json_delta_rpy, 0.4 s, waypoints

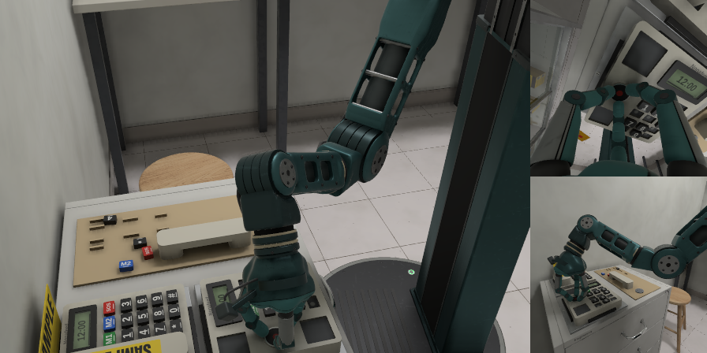R 370 412 54, 0 -1 -100, 18 -98 1, 20, tips 0 -15 152, 18 10 152, -17 10 153. Base. Camera 411 914 696, -4 -81 -58, -100 5 0

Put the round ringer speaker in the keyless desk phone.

{"arm": {"position": {"x": 0.1, "y": 0.2, "z": -0.6}, "rotation": {"roll": 0.1, "pitch": -0.1, "yaw": 0.0}, "grip": 0.21, "thumb": {"thumb_x": 0.0, "thumb_y": -8.8, "thumb_z": -0.1}, "index": {"index_x": 3.0, "index_y": 2.0, "index_z": 0.0}, "middle": {"middle_x": -4.2, "middle_y": 2.3, "middle_z": -0.2}}}
